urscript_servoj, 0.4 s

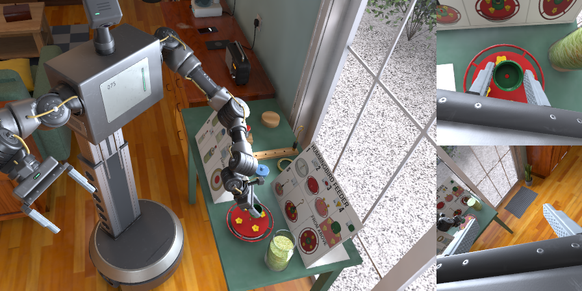R joints 40 104 3 137 -65 9 -41, 420 -440 591, 78 17 -60, 15 -98 -9, 110. L joints 60 8 -75 62 -72 -64 -18, 647 140 113, 48 30 -83, 53 -85 0, 51. Torso joints 933. Camera 941 -637 1324, -37 57 -73, 80 59 6
servoj([0.6934, 1.8175, 0.0516, 2.3859, -1.1427, 0.1506, -0.7220]) # right
rq_move(0) # right
servoj([1.0534, 0.1343, -1.3166, 1.0854, -1.2543, -1.1154, -0.3191]) # left
rq_move(138) # left
set_torso([0.933])

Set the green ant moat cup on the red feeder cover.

servoj([0.6924, 1.8175, 0.0525, 2.3861, -1.1418, 0.1504, -0.7215]) # right
servoj([1.0255, 0.0846, -1.3307, 1.0471, -1.2460, -1.1739, -0.2724]) # left
rq_move(162) # left
